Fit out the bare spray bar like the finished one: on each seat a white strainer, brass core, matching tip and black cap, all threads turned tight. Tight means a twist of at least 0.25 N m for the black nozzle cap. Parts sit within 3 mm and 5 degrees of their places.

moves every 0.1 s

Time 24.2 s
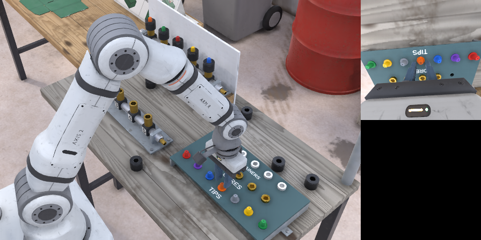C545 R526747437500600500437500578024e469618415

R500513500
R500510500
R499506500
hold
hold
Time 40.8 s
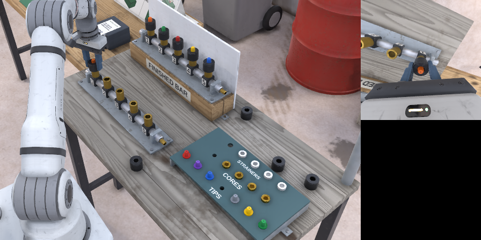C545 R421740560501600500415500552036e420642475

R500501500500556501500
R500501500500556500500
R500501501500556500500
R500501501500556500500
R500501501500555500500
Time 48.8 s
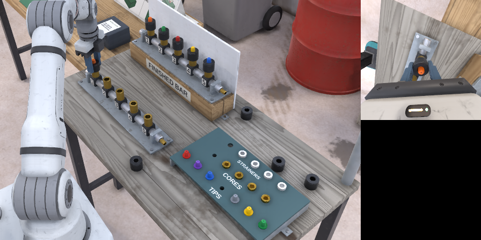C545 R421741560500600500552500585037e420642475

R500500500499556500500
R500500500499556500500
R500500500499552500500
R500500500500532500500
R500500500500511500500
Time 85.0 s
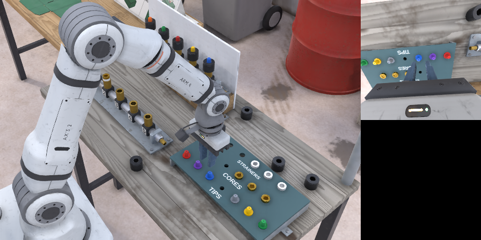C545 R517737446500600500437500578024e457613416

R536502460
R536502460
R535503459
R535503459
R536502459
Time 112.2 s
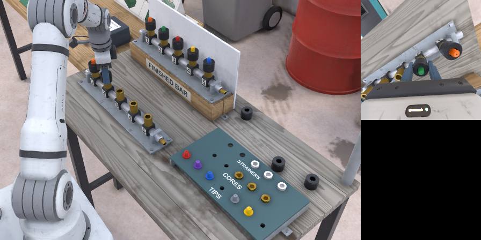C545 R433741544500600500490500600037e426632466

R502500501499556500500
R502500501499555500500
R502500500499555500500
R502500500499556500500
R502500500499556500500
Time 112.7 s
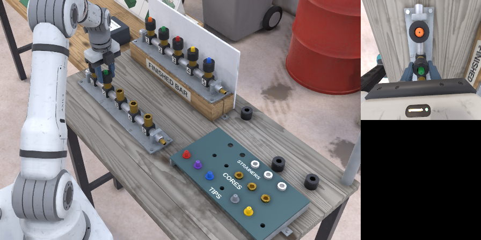C545 R433741545500600501581500558037e426632466

R501500500499552500500
R501500500499532500500
R501500499499511500500
hold
hold
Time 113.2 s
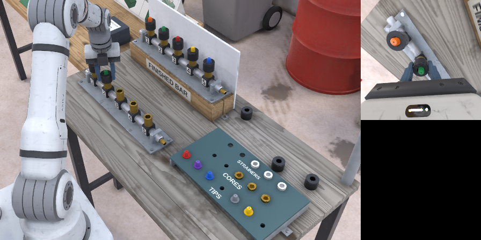C545 R433741545500600501599500513037e426632466

R501500499499500500510
hold
hold
hold
R500500500500496500500
R500500500500477500500
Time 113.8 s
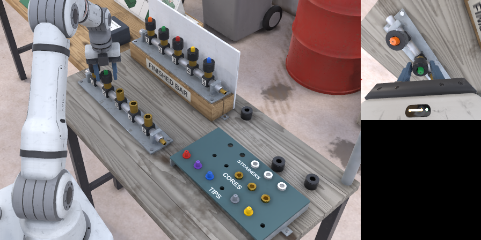C545 R434741545500600500599500515047e426632466

R500500500500456500500
R499500500500446501500
R499499500500445501500
R500499500500445500500
R500500500500444500500
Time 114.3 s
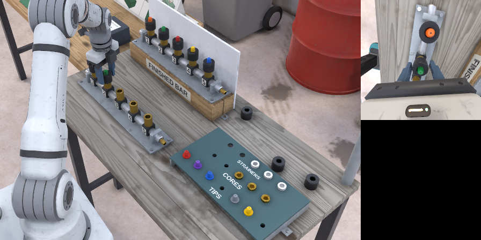C545 R434741545500600500547500589047e426632466

R500500500500444500500
R500500500500445500500
R500499500500445501500
R500500500500445501500
R500500500500445500500
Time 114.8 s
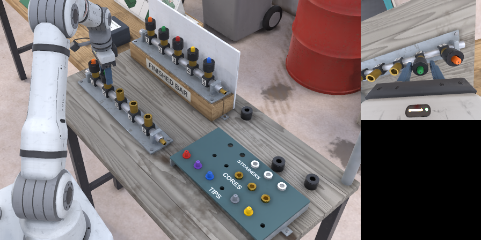C545 R433741545500600500447500585047e426632466

R500500499501444500500
R500500499500444500500
R501500500500445500500
R500500501500445500500
R500499500500444500500
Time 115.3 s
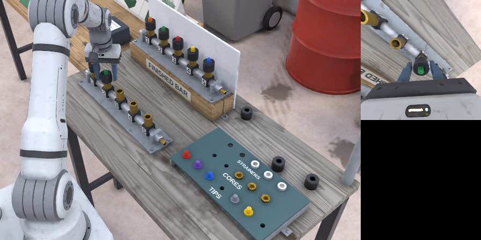C545 R434741545500600500400500497047e426632466

R500499499500444500500
R500500500500445501500
R500500500500445501500
R500500500500445500500
R500500500501445500500
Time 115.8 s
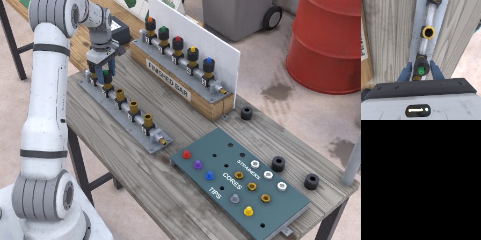C545 R434741545500600500452500412047e426632466

R500500500501444500500
R500499500500444500500
R500499500500445500500
R500500500500445500500
R500500499501445500500
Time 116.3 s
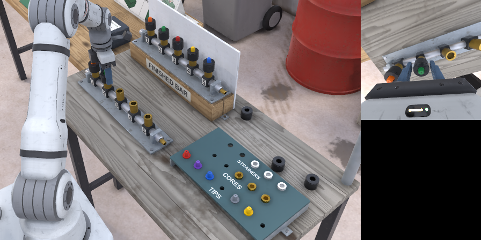C545 R434741545500600500552500415047e426632466

R499500500501444500500
R500500500500448500500
R500500500500468500500
R500500500500489500500
hold
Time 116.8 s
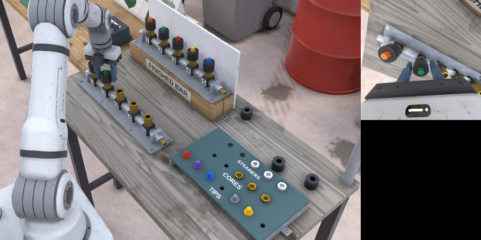C545 R434741545500600500595500469047e426632466

R500500500500500500460
R500500500500500500460
R500499500500500500460
R500499500500500500460
R500499500500500500490
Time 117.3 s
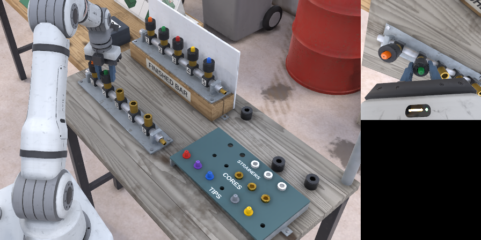C545 R433741545500600500595500469037e426632466

R500499500500500500490
R500499500500504500490
R500499500500523500500
R500500500500544500500
R500500500500554500500
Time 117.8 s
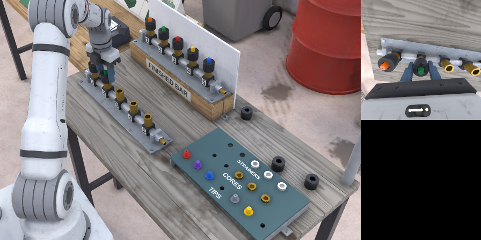C545 R434741545500600500573500431037e426632466

R500500500500555500500
R500500500500555500500
R500500500500556500500
R499500500500556500500
R499500501500556500500
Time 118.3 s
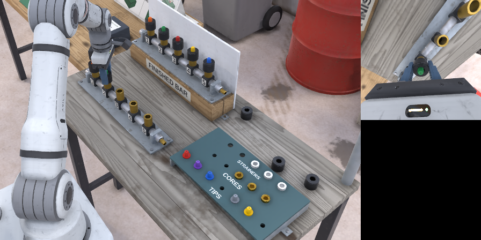C545 R434741544500600500477500403037e426632466

R499500501500555500500
R499500501499555500500
R500500501499556500500
R500500502499556500500
R500500502499555500500
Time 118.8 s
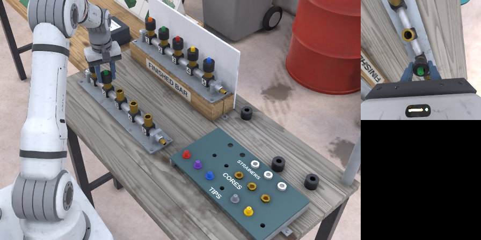C545 R433741544500600500404500471037e426632466

R500500502500555500500
R500500502500556500500
R501500502500556500500
R501500502500555500500
R501500502500555500500
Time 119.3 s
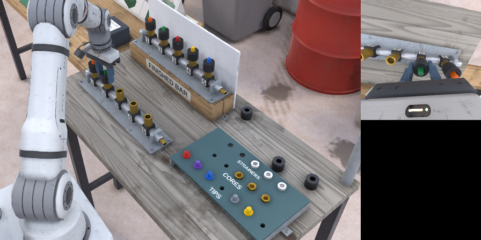C545 R433741544500600500426500567037e426632466

R501500502500556500500
R502500502500556500500
R502500501500555500500
R502500501499555500500
R502500501499556500500
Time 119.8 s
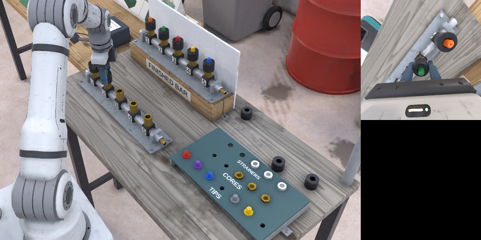C545 R433741545500600500521500598037e426632466

R502500501499556500500
R502500500499555500500
R502500500499555500500
R502500500499556500500
R501500500499552500500
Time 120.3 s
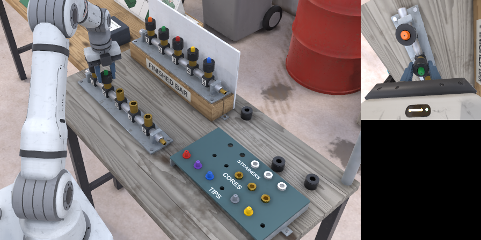C545 R433742545500600501595500531037e426632466

R501500500499532500500
R501500500499512500500
hold
hold
R501499500500499500510
hold
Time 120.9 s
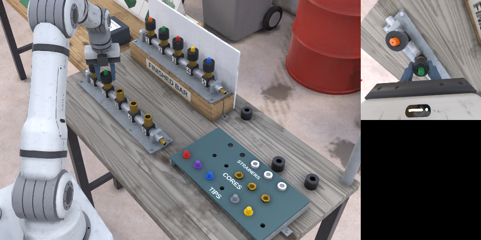C545 R433742545500600500599500512037e426632466

hold
hold
R500500499500496501500
R499500499500478501500
R500500500500458500500
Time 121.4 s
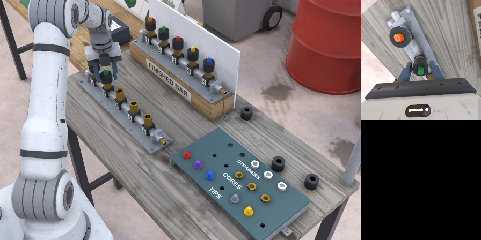C545 R433741545500600500594500535047e426632466

R500500500500448500500
R500500500500447500500
R500500500500447500500
R500500500500446500500
R500500500500446500500
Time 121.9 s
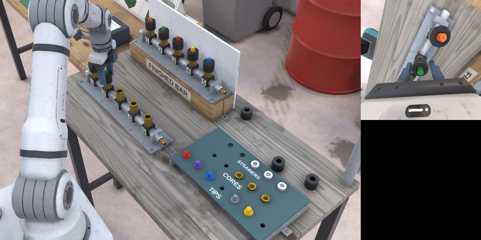C545 R434742545500600500521500598047e426632467

R500500500500447500500
R500499500500447501500
R500499500500447501500
R500500499500447500500
R500500499500450500500
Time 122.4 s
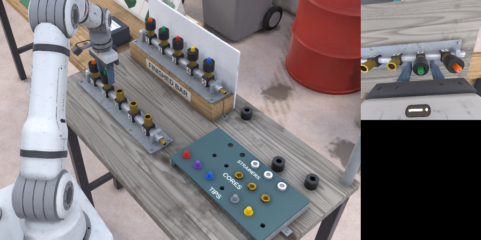C545 R434742545500600500430500571047e426632466

R500500500500468500500
hold
hold
R499499500500500500460
R499499500500500500460
R500500500500500500460
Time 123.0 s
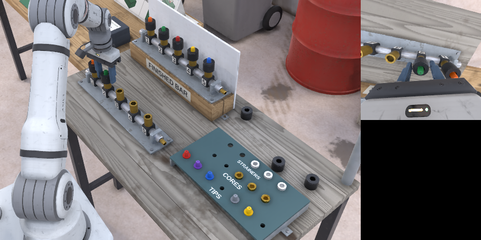C545 R433741545500600500417500556045e426632467

R500500500500500500460
R500500500500500500463
hold
R500500500500504500500
R500500500500520500500
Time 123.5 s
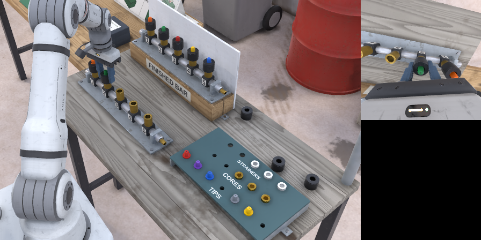C545 R434741545500600500419500558036e426632467

R500500500500538500500
R500500500500546500500
R500500500500547500500
R500500500500548500500
R500500501500548500500
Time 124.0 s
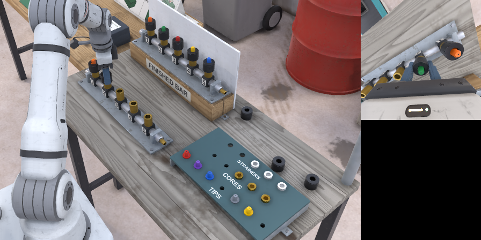C545 R434741544500600500486500599036e426632466

R500500501500548500500
R500500501500546500500
R500500501500537500500
R500500501500527500500
R500500501499520500500
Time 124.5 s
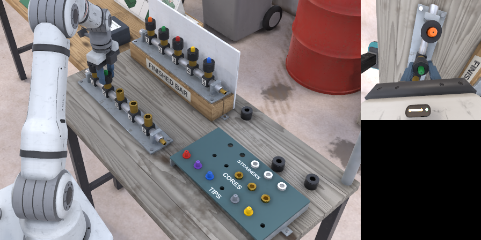C545 R434742544500600501556500583036e426632466

R500500501499516500500
R500500501499510500500
hold
hold
R500500501500502500511
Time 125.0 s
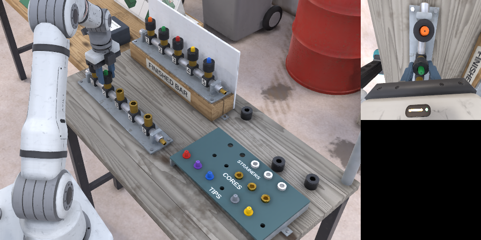C545 R433742544500600500567500574036e426632466

hold
hold
hold
R500500500
hold
hold
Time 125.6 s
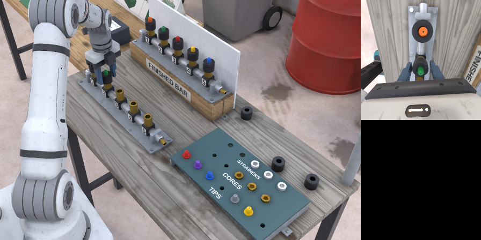C545 R433742545500600500568500573047e426632466

R500487500
R501474499500500500487
R503468497
R508471494500499500500
R521482485500497500500
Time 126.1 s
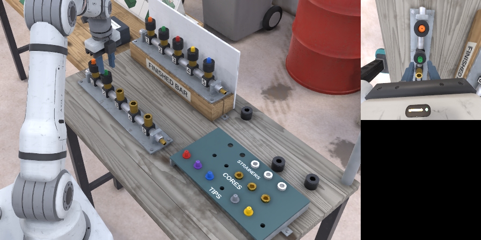C545 R436729543500600501567500574034e427627461

R533493475499495500500
R540501470500492500500
R542505468500489500500
R543505467500485500500
R543505468500483500500
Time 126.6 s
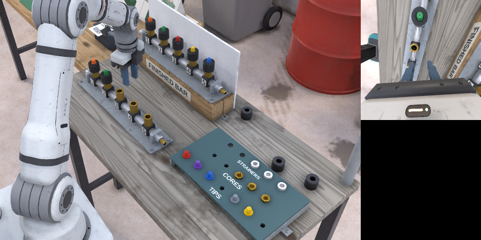C545 R459730526499600501550500586034e435621451

R543506468500482499500
R543506468500481499500
R543505467499481500500
R543505468499481500500
R543505468500481500500
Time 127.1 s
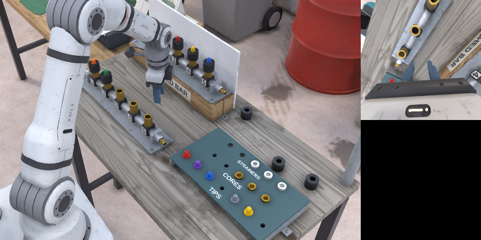C545 R482733509499600500517500598034e445619444

R543506468500481499500
R543506468500481499500
R543506468500481500500
R543505468500481500500
R543505468500481499500
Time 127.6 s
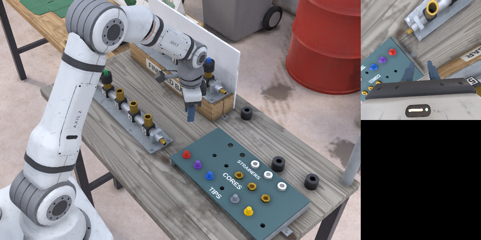C545 R506736491499600501482499598034e456620437

R542506468499481499500
R543506468499481499500
R543505468500481500500
R543505468500481500500
R543506468500483499500
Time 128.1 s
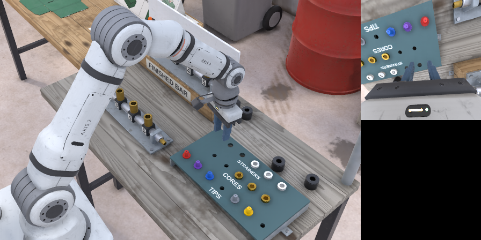C545 R530739474499600500448500586034e468623432

R543506468500486499500
R542506468500490500500
R541508470500493500500
R532511477
R521512484500499499500
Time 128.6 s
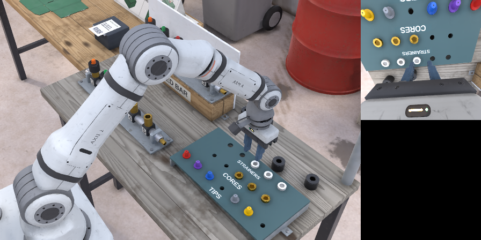C545 R550744459499600500437499578034e481631426

R510507492
hold
hold
hold
R500500500
R500501500
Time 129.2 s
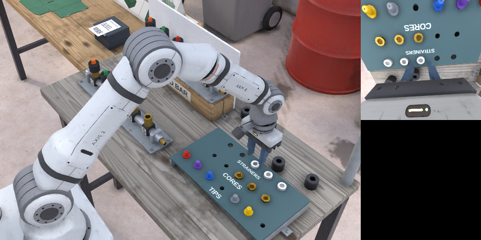C545 R552745458500600500437500577034e483632426

R500509500
R500517500
R501518500
R500514500
R500508500
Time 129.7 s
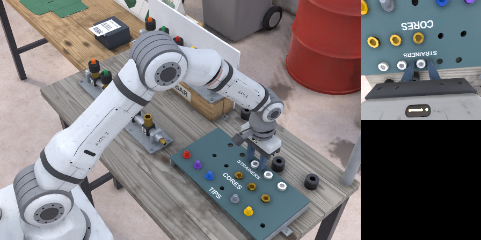C545 R552753458500600500437500577034e486635427

R500502500
hold
R500500500500500500466
hold
hold
hold
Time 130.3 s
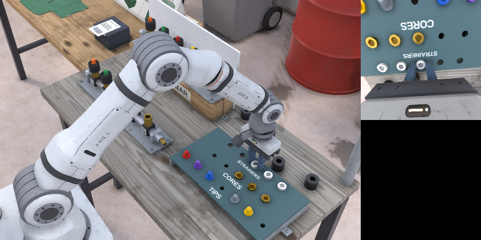C545 R552753458500600500437500578024e486636427

hold
hold
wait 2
R500489500
R499478500
R497472501
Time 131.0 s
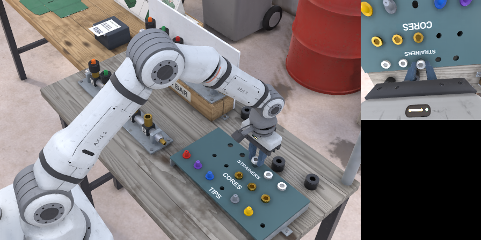C545 R552747458500600500437500578023e484633426

R492473505
R479478515
R465484524
R457489529
R455492531
